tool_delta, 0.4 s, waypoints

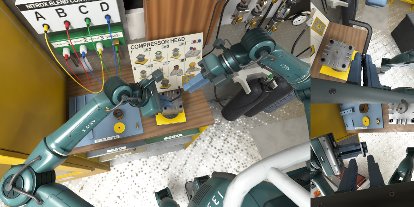R 110 453 268, -68 71 -17, 69 70 18, 20. L 47 522 248, 68 71 17, 24 1 -97, 6. Base. Camera 807, 0 91 42, 100 0 0

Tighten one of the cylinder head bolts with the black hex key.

R499501504500500500500 L502501501500500500494 B500500500
